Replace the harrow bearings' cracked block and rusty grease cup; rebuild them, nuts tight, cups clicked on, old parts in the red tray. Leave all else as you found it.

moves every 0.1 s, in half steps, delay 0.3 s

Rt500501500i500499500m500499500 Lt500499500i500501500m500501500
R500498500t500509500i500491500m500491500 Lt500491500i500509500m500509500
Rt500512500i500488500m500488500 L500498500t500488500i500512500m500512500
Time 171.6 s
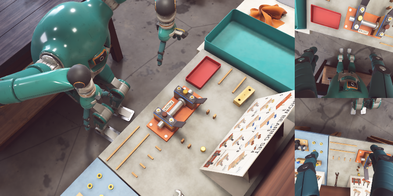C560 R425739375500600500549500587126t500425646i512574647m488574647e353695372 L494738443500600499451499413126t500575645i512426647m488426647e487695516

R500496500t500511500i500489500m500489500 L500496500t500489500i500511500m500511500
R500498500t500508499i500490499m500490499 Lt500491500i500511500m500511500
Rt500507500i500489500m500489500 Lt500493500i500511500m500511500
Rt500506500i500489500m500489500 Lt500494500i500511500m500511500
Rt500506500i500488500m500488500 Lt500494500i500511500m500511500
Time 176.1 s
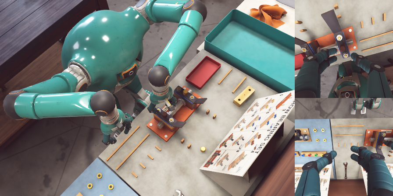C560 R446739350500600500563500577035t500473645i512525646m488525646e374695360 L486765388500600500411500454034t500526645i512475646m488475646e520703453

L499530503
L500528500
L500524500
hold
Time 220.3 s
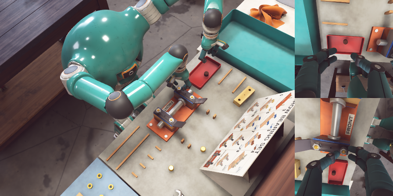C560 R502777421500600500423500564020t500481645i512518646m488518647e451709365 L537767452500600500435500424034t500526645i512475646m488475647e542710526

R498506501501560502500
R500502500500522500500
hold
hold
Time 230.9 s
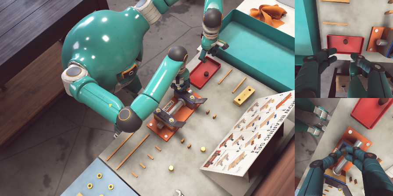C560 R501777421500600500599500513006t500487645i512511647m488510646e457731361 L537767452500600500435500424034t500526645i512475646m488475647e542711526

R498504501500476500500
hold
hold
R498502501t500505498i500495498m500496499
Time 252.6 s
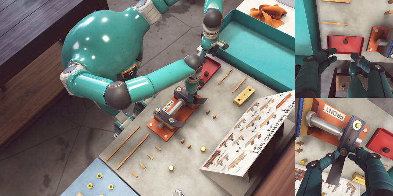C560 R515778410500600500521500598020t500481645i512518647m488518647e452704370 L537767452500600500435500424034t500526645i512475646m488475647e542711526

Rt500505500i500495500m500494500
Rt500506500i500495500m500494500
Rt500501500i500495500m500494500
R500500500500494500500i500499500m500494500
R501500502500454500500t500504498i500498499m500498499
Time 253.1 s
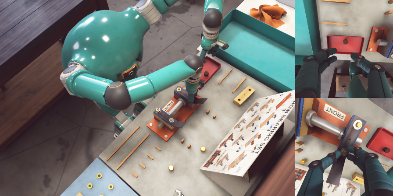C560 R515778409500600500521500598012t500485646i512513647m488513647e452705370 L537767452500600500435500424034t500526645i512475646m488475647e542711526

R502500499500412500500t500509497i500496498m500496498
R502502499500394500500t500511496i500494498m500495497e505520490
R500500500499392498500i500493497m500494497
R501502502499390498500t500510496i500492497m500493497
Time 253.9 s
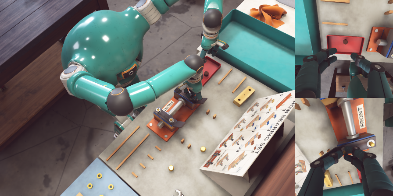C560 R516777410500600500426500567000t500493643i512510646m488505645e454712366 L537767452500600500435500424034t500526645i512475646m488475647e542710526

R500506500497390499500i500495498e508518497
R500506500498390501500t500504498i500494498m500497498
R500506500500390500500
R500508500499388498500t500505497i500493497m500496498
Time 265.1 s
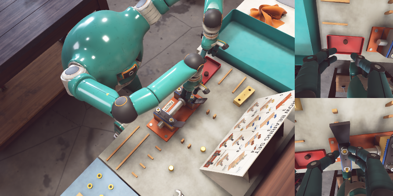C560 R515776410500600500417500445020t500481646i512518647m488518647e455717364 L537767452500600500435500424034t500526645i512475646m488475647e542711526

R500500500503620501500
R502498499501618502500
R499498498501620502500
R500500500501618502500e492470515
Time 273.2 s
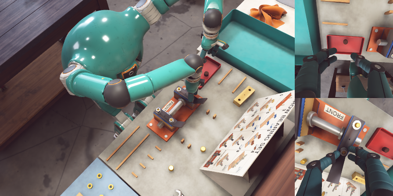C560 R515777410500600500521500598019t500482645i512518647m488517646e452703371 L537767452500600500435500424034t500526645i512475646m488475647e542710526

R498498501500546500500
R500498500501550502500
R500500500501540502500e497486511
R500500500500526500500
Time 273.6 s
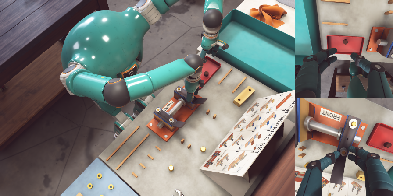C560 R515777410500600500542500591019t500482645i512518647m488517647e452701372 L537767452500600500435500424034t500526645i512475646m488475647e542710526

R500500500500514500500
hold
R500500500
hold
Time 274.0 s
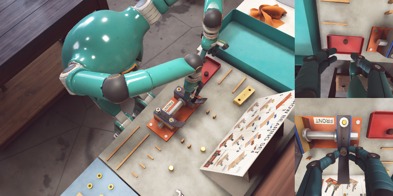C560 R515777410500600500561500580019t500482645i512518647m488517647e451699374 L537767452500600500435500424034t500526645i512475646m488475647e542710526

Rt500503500i500495499m500496500
R500502500t500504500i500494499m500495500
R502504499i500494500
Rt500499500i500495500m500495500
R502502499i500496500m500495500
Ri500495500m500495500
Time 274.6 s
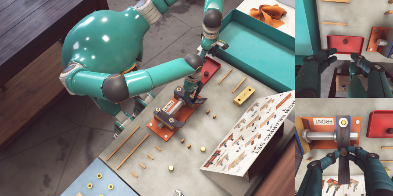C560 R515777410499600500561500579013t500484645i512514646m488514647e451699374 L537767452500600500435500424034t500526645i512475646m488475647e542710526

R500502500500492500500i500499500m500495500
R499502498499454498500t500502499i500499499m500499499
R499502498499412498500t500507498i500496498m500497498
R499500498499394498500t500508497i500494497m500496497
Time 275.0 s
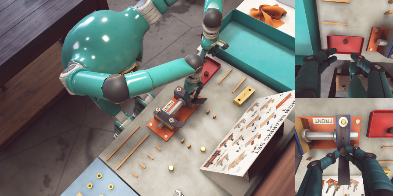C560 R515778410500600500560500580011t500482645i512510647m488510647e452700374 L537767452500600500435500424034t500526645i512475646m488475647e542710526

R500500500497390499500
R500500500497390499500t500507497i500492497m500495498
R502500499498388501500t500508497m500494498
R502500499500388500500t500509497i500492497e505522490
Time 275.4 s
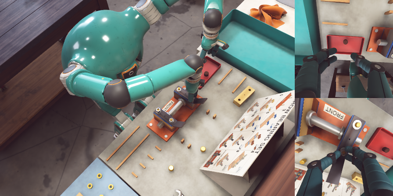C560 R515778410500600500501500600008t500484645i512510646m488509646e452705369 L537767452500600500435500424034t500526645i512475646m488475647e542710526

R502500499499388498500t500508497
R500500500499388498500i500491496
R500502500499390498500t500508497m500493497
R502502499499388498500
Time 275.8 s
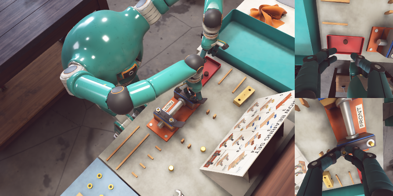C560 R515778410500600500426500568007t500485644i512510646m488508646e454710367 L537767452500600500435500424034t500526645i512475646m488475647e542711526

R500502500499390498500e504516494
R501502502499388498500
R501502502499388498500
R501502502500388500500
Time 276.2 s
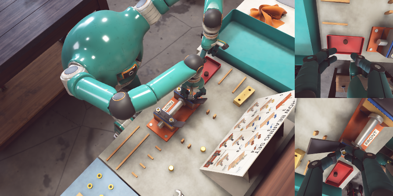C560 R515778410500600500400500492007t500485644i512510646m488508646e455715365 L537767452500600500435500424034t500526645i512475646m488475647e542711526

R501502502500388500500
R501502502499388498500e503514497
R501502502499390498500
R501502502499390498500
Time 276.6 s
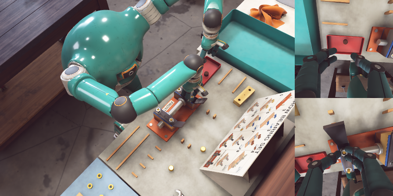C560 R515777410500600500439500421007t500485644i512510646m488508646e456720363 L537767452500600500435500424034t500526645i512475646m488475647e542710526

R499502503500388500500
R499502503500388500500
R499502503500388500500e504514499
R499502503502388499500
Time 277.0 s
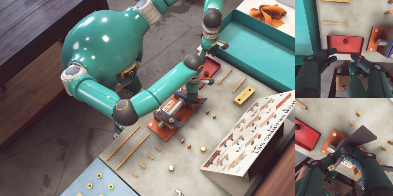C560 R515777410500600500517500401007t500485644i512510646m488508646e456723362 L537767452500600500435500424034t500526645i512475646m488475647e542711526

R498502501502388499500
R498502501500388500500
R498504501499388498500e504510499
R498504501500390500500
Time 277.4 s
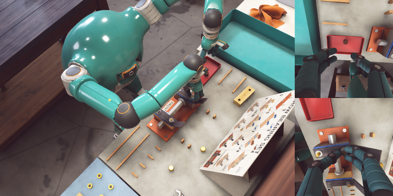C560 R515777410500600500584500446007t500485644i512510646m488508646e457727362 L537767452500600500435500424034t500526645i512475646m488475647e542711526

R498502501500396500500
R498500501500434500500
R496496501
hold
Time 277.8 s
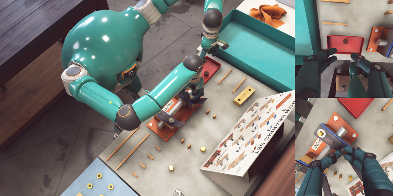C560 R515777410500600500597500525007t500485644i512510646m488508646e457729362 L537767452500600500435500424034t500526645i512475646m488475647e542710526

hold
hold
R495480497500506500500
R489466491500516500500
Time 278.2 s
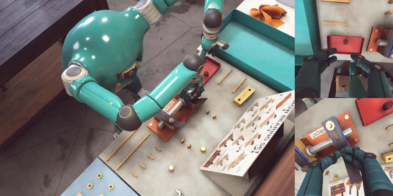C560 R515777410500600500590500544006t500486644i512510646m488508646e457729361 L537767452500600500435500424034t500526645i512475646m488475647e542710526

R477472476501542502500i500494498
R466488463501568502500t500502500i500496500m500496499
R461498454500582500500t500502500i500498500e456482462
R459500453500586500500t500498504i500501503m500501503
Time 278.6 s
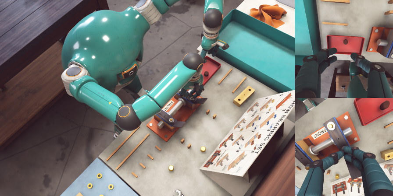C560 R514772408500600500593500536000t500492642i512503643m488504644e455727360 L537767452500600500435500424034t500526645i512475646m488475647e542710526

R459498453501586502500
R461500454501582502500t500500503
R475500470501552502500t500503501
R491500491501520502500t500503499i500498499m500498499
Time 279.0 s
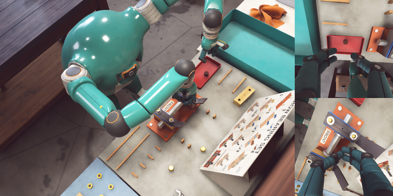C560 R505772399500600500597500476000t500492644i512503645m488503645e444724351 L537767452500600500435500424034t500526645i512475646m488475647e542710526

Rt500507497i500495498m500495498
Rt500509496i500493497m500493497
R500500500500500500500t500508496i500493497
R500500500500506500500t500505497i500496498m500496498
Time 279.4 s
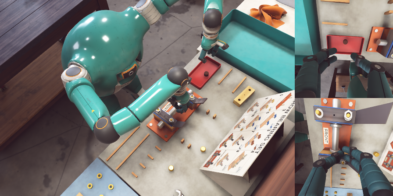C560 R501772394500600500584500446000t500493646i512504646m488504646e440723349 L537767452500600500435500424034t500526645i512475646m488475647e542710526

R503500503500522500500t500499499i500502500m500502500
R507500508500544500500t500491500i500511500m500511500
R511500513500566500500t500487501i500515501m500515501
R513500515500582500500
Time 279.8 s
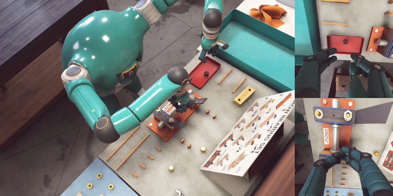C560 R501772394500600500582501443000t500494645i512502646m488502646e441723349 L537767452500600500435500424034t500526645i512475646m488475647e542710526

R513498515501588502500e511482515
R514498516501590502500e509482514
R516500516500590500500e510480516
R516500516500590500500i500501500
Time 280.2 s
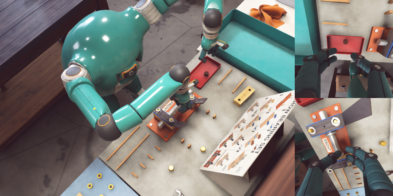C560 R503772396500600500544500410016t500482645i512515647m488515647e443721351 L537767452500600500435500424034t500526645i512475646m488475647e542710526

R514498516500592500500
R514500516500590500500
R513500515500590500500
R514498516501590502500
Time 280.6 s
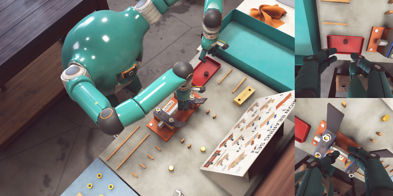C560 R506772400500600500478500402019t500481645i512517647m488517647e446717355 L537767452500600500435500424034t500526645i512475646m488475647e542710526

R514500516501590502500e511480521
R516500516500590500500e507476521
R514500516500590500500
R514498516500592500500
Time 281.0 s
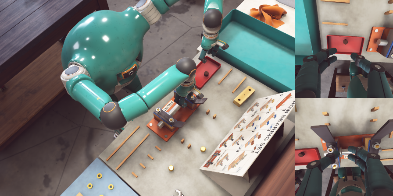C560 R509772403500600500422500438020t500481645i512518647m488517647e448713359 L537767452500600500435500424034t500526645i512475646m488475647e542710526

R513498515501592502500
R513500515503588501500
R513500515502582499500
R513500513500570500500
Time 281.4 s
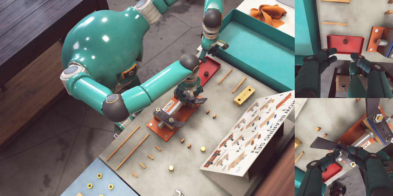C560 R512772407500600499400500501020t500481645i512518647m488517647e451710364 L537767452500600500435500424034t500526645i512475646m488475647e542710526

R509504508501552502500
R504506507500534500500e504490511
hold
hold
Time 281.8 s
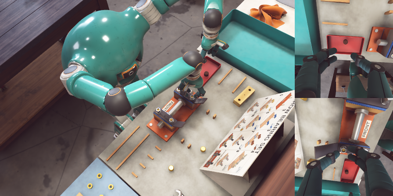C560 R515772409500600500416500555020t500481645i512518647m488517647e453708367 L537767452500600500435500424034t500526645i512475646m488475647e542710526

hold
hold
R501510497500502500500
R499520498
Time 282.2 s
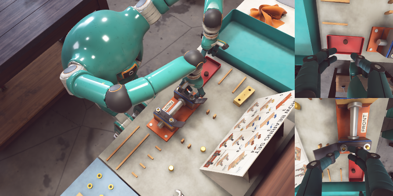C560 R515773410500600500422500563020t500481645i512518647m488517647e453706368 L537767452500600500435500424034t500526645i512475646m488475647e542710526

R499522498501502502500
R500518500
R500510500
hold
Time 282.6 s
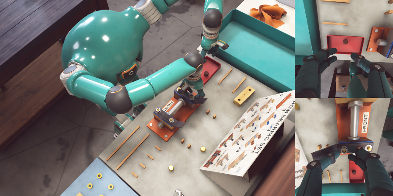C560 R515776410500600500423500564020t500481645i512518647m488517647e453708368 L537767452500600500435500424034t500526645i512475646m488475647e542710526

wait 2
R502502499t500505500i500494500m500494500
R502504499
R502504499t500505500
Rt500505500i500494500m500494500
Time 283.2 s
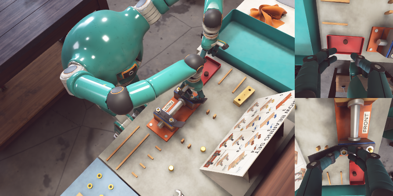C560 R515777410500600500423500564020t500481645i512518647m488517647e453709367 L537767452500600500435500424034t500526645i512475646m488475647e542710526

Rt500501500i500498500m500499500
R500502500500492500500t500504498i500496498m500496498
R500502500499454498500t500508496i500493496m500493496
R500502500499414498500t500511495i500491496m500491496
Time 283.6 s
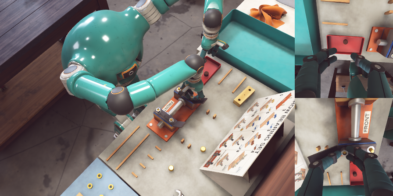C560 R516778410500600500423500564010t500486646i512513648m488512647e454709367 L537767452500600500435500424034t500526645i512475646m488475647e542710526

R500500500500394500500t500509496i500493497m500493497
R500500500500388500500t500510496i500493497m500493497e504518494
R501500502499390498500
R499500503499388498500
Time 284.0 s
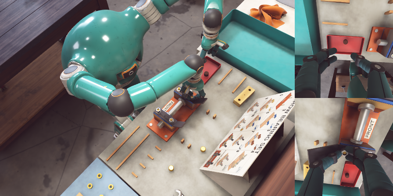C560 R516778410500600500403500526007t500487645i512511646m488510646e454713366 L537767452500600500435500424034t500526645i512475646m488475647e542710526

R498500501499388498500
R498500501499388498500
R498500501499390498500
R498500501500390500500e503516495
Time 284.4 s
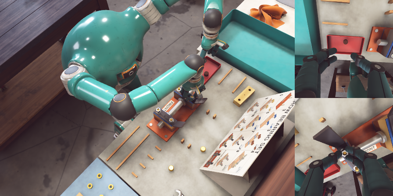C560 R516778410500600500416500446007t500487645i512511646m488511646e455717364 L537767452500600500435500424034t500526645i512475646m488475647e542711526

R497500499500390500500
R499502498499388498500
R497502499499388498500e503514497
R497500499499388498500
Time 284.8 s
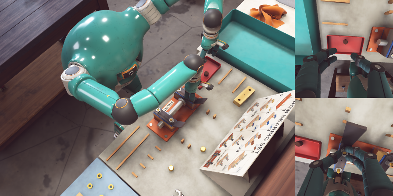C560 R515777410500600500482500402007t500487645i512511646m488510646e456721363 L537767452500600500435500424034t500526645i512475646m488475647e542710526

R499500498499390498500
R499500498500396500500
R500498500500434500500
R500494500500476500500
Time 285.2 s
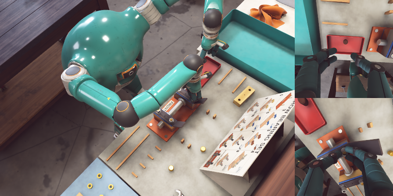C560 R515777410500600500561500421007t500487645i512511646m488510646e456724362 L537767452500600500435500424034t500526645i512475646m488475647e542711526

Rt500508496i500495498m500494498
Rt500507498i500496499m500496499
hold
Rt500506498m500495498
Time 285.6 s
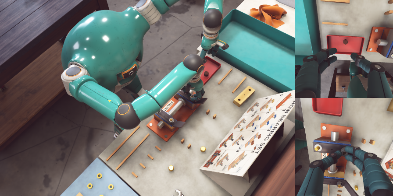C560 R515777410500600500587500450007t500487645i512511646m488510646e457726362 L537767452500600500435500424034t500526645i512475646m488475647e542710526

R499496498
R494480494500504500500
R487468485500512500500
R469474464500526500500e465478472
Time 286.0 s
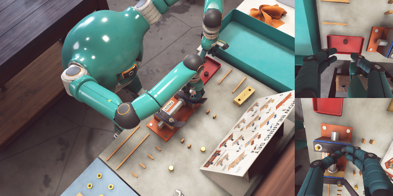C560 R515777410500600500587500450008t500487645i512512647m488511647e457725362 L537767452500600500435500424034t500526645i512475646m488475647e542711526

R451490441500540500500e446484453
R437498426501550502500e427490440
R432502422501556502500
R437502426501554502500
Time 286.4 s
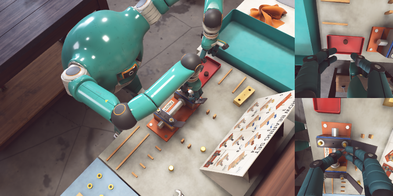C560 R510772404500600500579500439007t500487645i512512647m488511646e449722356 L537767452500600500435500424034t500526645i512475646m488475647e542710526

R445504436501544502500
R462510456500530500500
R482518477498516501500
R492516490499508503500
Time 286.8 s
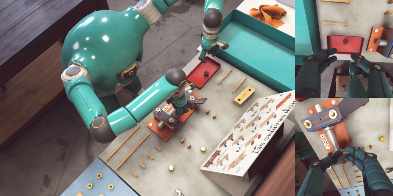C560 R496772388500600500549500413007t500487645i512512647m488511646e432721345 L537767452500600500435500424034t500526645i512475646m488475647e542710526

hold
R500500500
hold
hold
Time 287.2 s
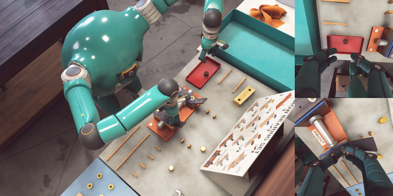C560 R492775384500600500539500408007t500487645i512512647m488511646e429722343 L537767452500600500435500424034t500526645i512475646m488475647e542710526

R501504502
R501510502
R501512502
R501512502
R500508500
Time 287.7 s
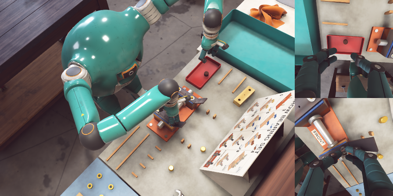C560 R492776384500600500539500408007t500487645i512512647m488511646e429723343 L537767452500600500435500424034t500526645i512475646m488475647e542710526

hold
Rt500508496i500494498m500495498
Rt500509496m500494498
Rt500510495i500493497m500493497
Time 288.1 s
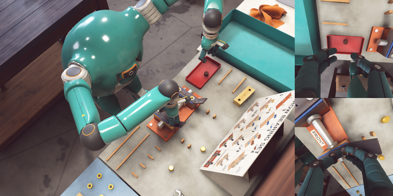C560 R492777384500600500539500408007t500487645i512511646m488511646e429724343 L537767452500600500435500424034t500526645i512475646m488475647e542710526

Rt500507497i500495498m500495498
Rt500502500i500499500m500499500
Rt500499500i500501500m500501500
Rt500498500i500503500m500503500
